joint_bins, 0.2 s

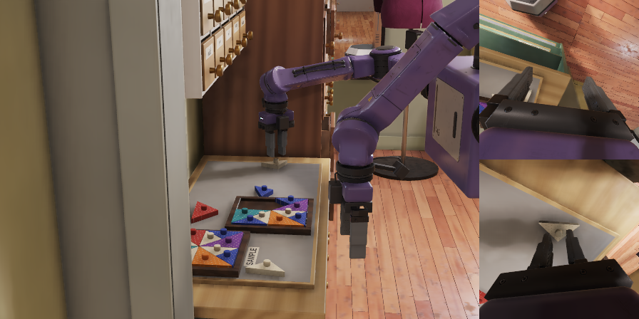R joints 93 79 80 95 -59 -100 -71, 480 -468 61, 0 0 -100, -89 -46 1, 28. L joints 168 17 -6 129 -13 -46 21, 390 310 124, 0 0 -100, 0 100 0, 94. Torso joints 709. Base. Camera 612 1492 666, -1 -95 -31, -100 2 -2

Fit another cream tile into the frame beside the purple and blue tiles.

124 126 126 126 124 135 124 75 128 128 128 128 128 128 128 255 128 128 128 128
